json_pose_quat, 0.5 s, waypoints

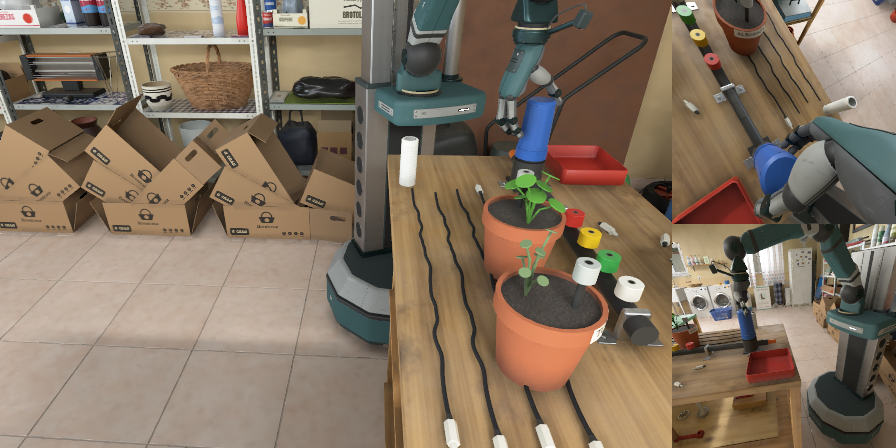R 625 -35 988, 4 60 -80, -6 -80 -60, 77, tips 15 1 124, 22 93 125, 4 93 125. Base. Camera 1338 -657 1249, -83 25 -50, 30 96 -1
{"arm": {"position": [0.625, -0.035, 0.988], "rotation": [0.317, -0.948, 0.035, -0.012], "gripper": 0.077, "thumb": [0.015, 0.001, 0.124], "index": [0.022, 0.093, 0.125], "middle": [0.004, 0.093, 0.125]}, "base": [0.000, 0.000, 0.000]}

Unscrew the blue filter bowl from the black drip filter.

{"arm": {"position": [0.624, -0.032, 0.988], "rotation": [0.262, -0.782, 0.535, -0.182], "thumb": [0.016, 0.001, 0.124]}, "base": [0.001, 0.000, 0.000]}
